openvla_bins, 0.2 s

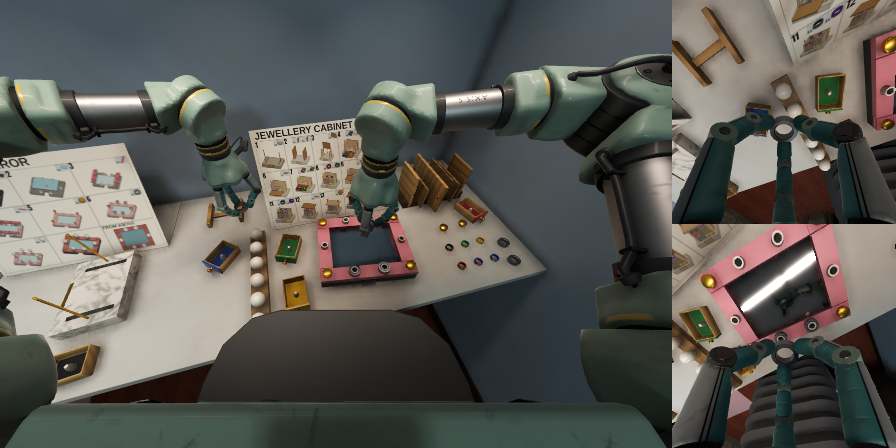R 73 -2 508, 0 64 77, 65 59 -48, 26, tips 0 -20 147, 19 11 145, -18 11 146. L -243 -49 568, -1 64 77, 96 -20 18, 27, tips 0 21 146, 19 -10 146, -19 -11 146. Base. Head 0 50. Camera 1379, 0 -64 -77

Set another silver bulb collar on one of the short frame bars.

165 128 128 128 128 128 21 128 128 128 128 128 128 128 128 128 164 136 127 128 129 128 21 128 128 128 128 128 128 128 128 128 128 128 128 128 128
